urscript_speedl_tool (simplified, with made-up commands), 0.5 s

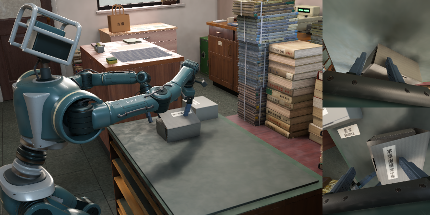R 59 592 1643, -23 94 25, 35 32 -88, 110. L -62 650 1640, 24 85 -47, 81 9 58, 50. Base. Camera 726, -2 34 94, 100 5 0

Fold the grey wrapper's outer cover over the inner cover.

right: speedl(in_tool([0.000, -0.009, 0.012, -0.03, -0.01, 0.00]), a=5)
right: rq_move(1)
left: speedl(in_tool([0.015, -0.022, 0.002, -0.37, 0.68, 0.56]), a=5)
left: rq_move(140)
set_base([0.000, 0.000, 0.000])
